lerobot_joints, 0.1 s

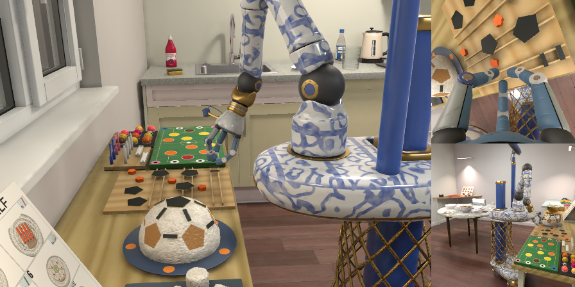R joints 46 26 -10 144 83 34 13, 326 -174 92, 45 21 -87, -74 -47 -49, 17, tips 0 -16 146, 14 8 147, -14 8 146. Torso joints 576. Base. Camera 352 1041 536, -2 -95 -31, -100 3 -2
{"j1.pos": 46.4, "j2.pos": 26.5, "j3.pos": -10.1, "j4.pos": 143.9, "j5.pos": 83.4, "j6.pos": 33.8, "j7.pos": 13.0, "grip.pos": 12, "thumb_x.pos": 0.0, "thumb_y.pos": -16.4, "thumb_z.pos": 146.2, "index_x.pos": 14.4, "index_y.pos": 8.5, "index_z.pos": 146.6, "middle_x.pos": -14.4, "middle_y.pos": 8.2, "middle_z.pos": 146.3, "t1.pos": 576.5, "forward.pos": 0.0, "left.pos": 0.0, "turn_left.pos": 0.0}

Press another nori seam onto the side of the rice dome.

{"j1.pos": 48.4, "j2.pos": 29.0, "j3.pos": -10.5, "j4.pos": 143.8, "j5.pos": 98.2, "j6.pos": 32.7, "j7.pos": 13.6, "grip.pos": 12, "thumb_x.pos": 0.0, "thumb_y.pos": -16.5, "thumb_z.pos": 146.2, "index_x.pos": 14.4, "index_y.pos": 8.3, "index_z.pos": 146.5, "middle_x.pos": -13.8, "middle_y.pos": 7.7, "middle_z.pos": 146.3, "t1.pos": 576.5, "forward.pos": 0.0, "left.pos": 0.1, "turn_left.pos": 0.0}
